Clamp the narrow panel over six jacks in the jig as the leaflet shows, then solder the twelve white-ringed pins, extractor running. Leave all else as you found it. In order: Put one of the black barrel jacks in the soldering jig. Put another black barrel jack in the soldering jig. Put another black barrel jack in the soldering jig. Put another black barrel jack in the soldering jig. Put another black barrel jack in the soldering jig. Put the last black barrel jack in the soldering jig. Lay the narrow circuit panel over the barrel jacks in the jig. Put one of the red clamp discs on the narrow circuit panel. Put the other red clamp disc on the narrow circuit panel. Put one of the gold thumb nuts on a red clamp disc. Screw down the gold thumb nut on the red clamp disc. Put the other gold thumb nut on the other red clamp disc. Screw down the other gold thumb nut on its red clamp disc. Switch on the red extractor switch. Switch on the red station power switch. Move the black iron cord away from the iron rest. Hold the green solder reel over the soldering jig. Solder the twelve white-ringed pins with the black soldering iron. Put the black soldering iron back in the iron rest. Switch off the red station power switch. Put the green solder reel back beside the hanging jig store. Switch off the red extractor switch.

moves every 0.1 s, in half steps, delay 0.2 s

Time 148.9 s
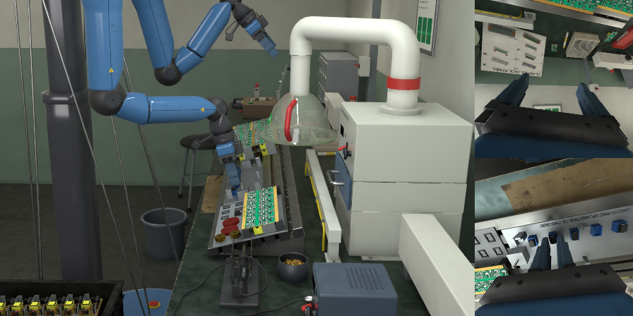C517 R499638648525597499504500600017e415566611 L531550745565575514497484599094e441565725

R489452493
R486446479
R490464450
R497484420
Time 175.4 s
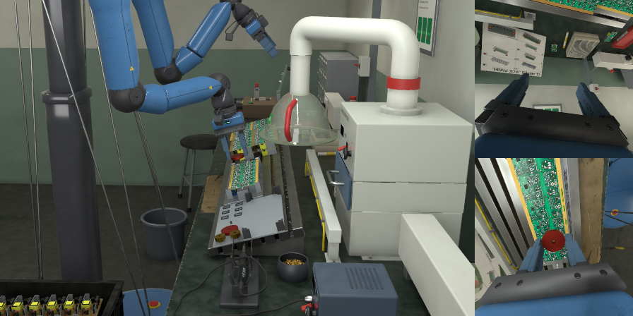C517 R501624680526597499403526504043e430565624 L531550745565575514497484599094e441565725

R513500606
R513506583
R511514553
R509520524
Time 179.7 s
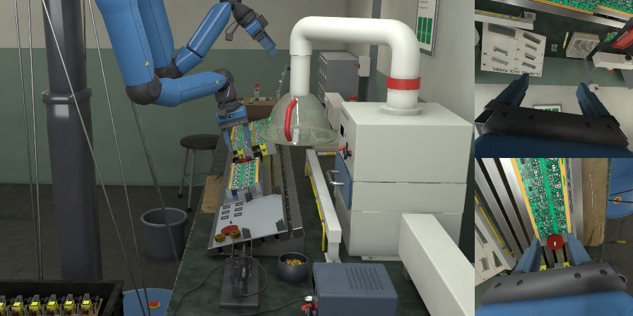C517 R502623687526597500403526504053e433564628 L531550745565575514498484599094e441565725

R489506381
R489506381
R487506383
R487506383
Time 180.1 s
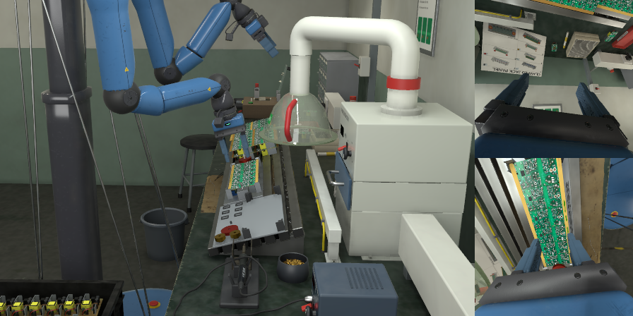C517 R500625661526597500403526504053e420566614 L531550745565575514498484599094e441565725

R489506381
R489506381
R489506381
R489506381
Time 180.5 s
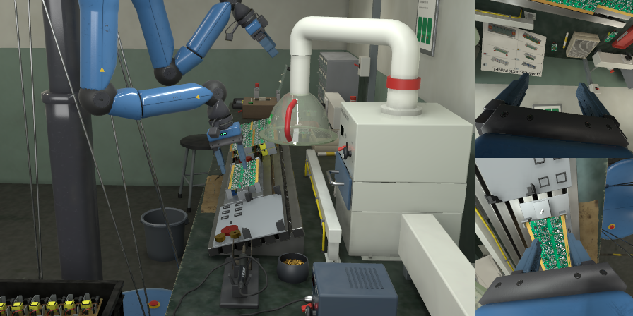C517 R497626635526597500403526504053e406565609 L531550745565575514498484599094e441565725

R489506381
R489506383
R489506383
R489508381496500501500
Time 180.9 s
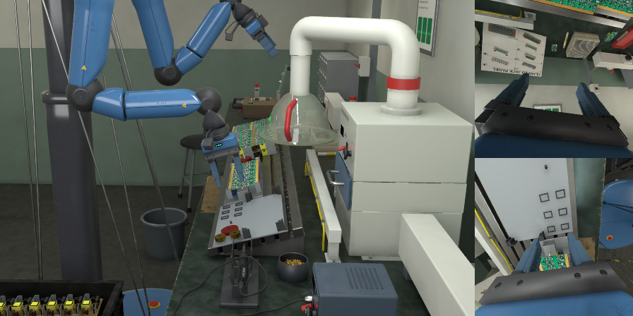C517 R495627609526597500404526504053e400564615 L531550745565575514498484599094e441565725

R491506380
R492506384
R490508391
R496516412
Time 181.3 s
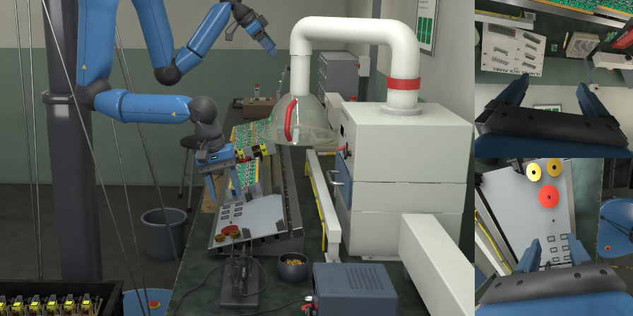C517 R492628581526597500403526504053e407565620 L531550745565575514498484599094e441565725

R503532439
R507538466
R508532487
R506518498
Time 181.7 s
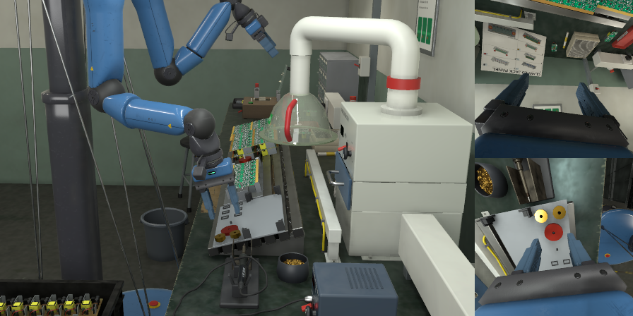C517 R493634570526597500403526504053e414566617 L531550745565575514497484599094e441565725

R502506499
hold
hold
hold
hold
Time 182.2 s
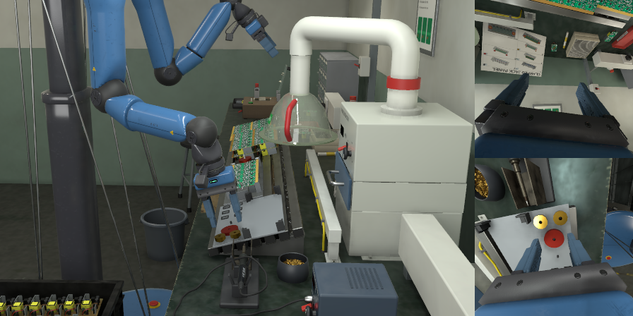C517 R494637569526597499403526504053e415566617 L531550745565575514497484599094e441565725

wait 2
R503506501
R504514501
R506520500
R506524500
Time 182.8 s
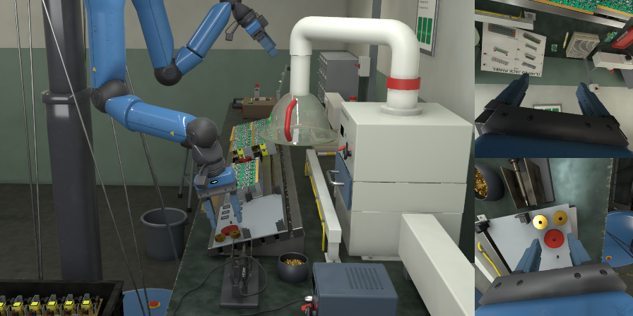C517 R494638569525597499403526504053e416566616 L531550745565575514497484599094e441565725

R506520500
R504512499
R502506499
hold
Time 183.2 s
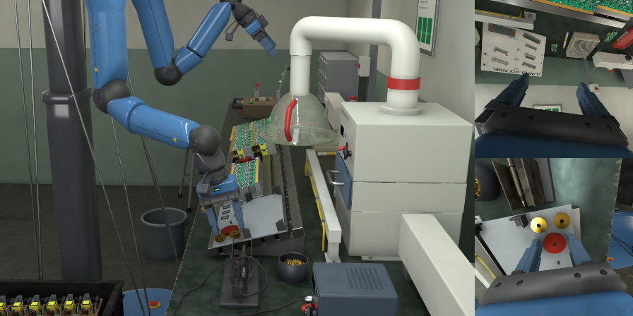C517 R495643569525597499403525504053e417566615 L531550745565575514497484599094e441565725

hold
hold
R498500501500500500483
hold
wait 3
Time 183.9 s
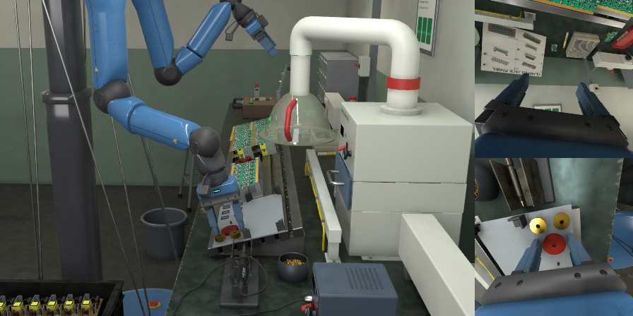C517 R495643569525597499403526504047e417566615 L531550745565575514497484599094e441565725

hold
R497490499500500500492
R494476500
R487456500
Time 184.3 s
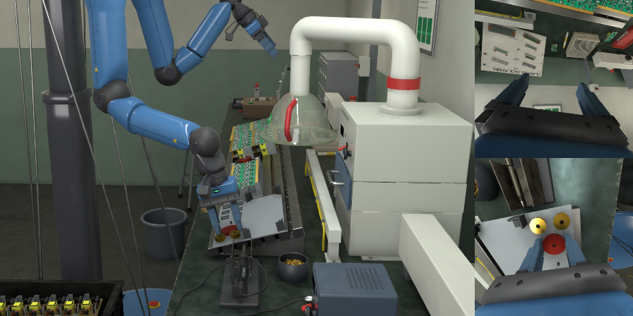C517 R495641569526597499403526504043e417566615 L531550745565575514497484599094e441565725

R482432502
R484430514
R491446535
R502466563
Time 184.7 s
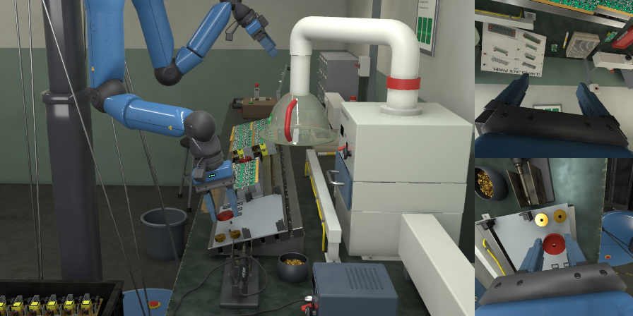C517 R492629570526597499403526504043e413566618 L531550745565575514497484599094e441565725

R512484591
R519496610
R519500617
R519498618
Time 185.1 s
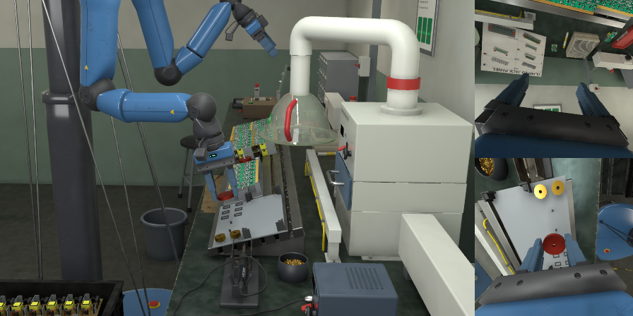C517 R494625592525597498403525504043e405565619 L531550745565575514497484599094e441565725

R518498619
R519498617
R519498612504500499500
R519502599
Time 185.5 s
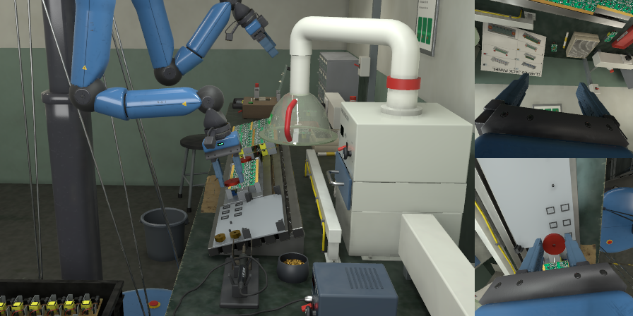C517 R497624614525597498403526504043e403565613 L531550745565575514497484599094e441565725

R515510577
R514516550
R511520524
R507516508
